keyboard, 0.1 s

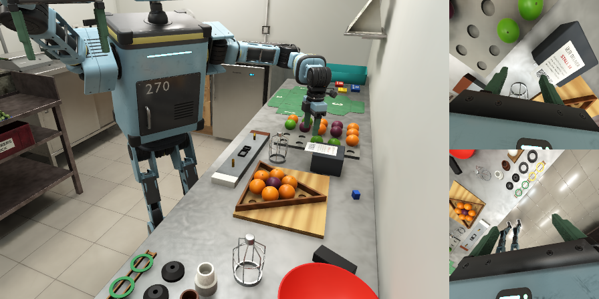R -273 91 544, 5 100 -7, -83 0 -56, 110. L 343 483 1078, 0 100 0, 19 0 -98, 66. Base. Camera 608, 0 47 88, 100 0 0

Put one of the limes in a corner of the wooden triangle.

L> d14 f10 w16
